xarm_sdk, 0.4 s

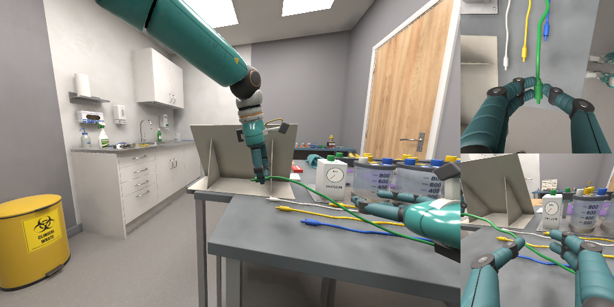R 569 -192 96, 95 25 -17, 25 -97 0, 39, tips 0 -28 145, 12 27 147, -12 27 147. L 609 37 122, 15 -18 -97, -99 -2 -15, 7, tips 0 15 144, 12 -9 146, -12 -10 146. Base. Camera 198 22 240, 96 24 -14, 24 -97 0
right.set_servo_cartesian([569.3, -192.5, 96.1, 178.6, -79.9, 16.1])
right.set_gripper_position(261)
right.move_thumb(0.0, -28.5, 145.5)
right.move_index(11.5, 27.3, 146.7)
right.move_middle(-11.5, 27.5, 146.5)
left.set_servo_cartesian([609.1, 36.8, 121.9, -171.0, -10.6, -90.7])
left.set_gripper_position(46)
left.move_thumb(0.0, 14.6, 144.0)
left.move_index(11.5, -8.7, 145.6)
left.move_middle(-11.5, -9.8, 145.6)
base.move(0.0, 0.0, 0.0)

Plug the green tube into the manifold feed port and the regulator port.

right.set_servo_cartesian([569.2, -197.4, 89.5, 178.4, -80.0, 17.7])
right.set_gripper_position(262)
right.move_thumb(0.0, -28.1, 145.4)
right.move_index(11.5, 27.8, 146.6)
right.move_middle(-11.5, 27.6, 146.5)
left.set_servo_cartesian([652.2, 3.7, 216.7, -158.2, -24.1, -94.6])
left.set_gripper_position(0)
left.move_thumb(0.0, -12.4, 129.6)
left.move_index(11.5, 11.3, 135.7)
left.move_middle(-11.5, 10.2, 135.7)
base.move(0.2, -0.2, 0.0)
